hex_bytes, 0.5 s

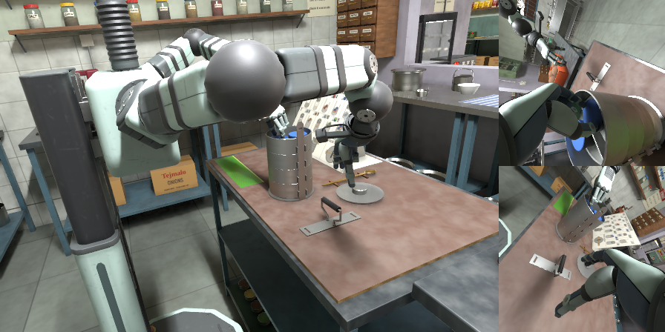R 184 292 635, 1 100 1, 0 -1 100, 81, tips 13 -10 103, 20 89 104, 5 90 105, -8 34 55. L 63 277 924, 26 96 13, -46 0 89, 20, tips 11 -16 104, 13 -60 105, 5 -36 63, -8 -34 56. Base. Camera 1268, -3 37 93, 100 9 0

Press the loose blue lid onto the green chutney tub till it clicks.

7FE7FE8018008008000008008008008008008008008008008008008007C480373080080080076C7FC8E780B803730807800800800800800800800800800
